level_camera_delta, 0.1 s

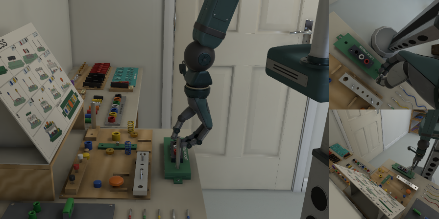R 55 451 915, -60 80 -3, 80 60 4, 15, tips 15 29 124, 24 58 125, 6 58 127. Base. Camera 558, 1 37 93, 100 -3 0

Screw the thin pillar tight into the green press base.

R498500500500500500496t500501500i500502501m500492499 B500500500
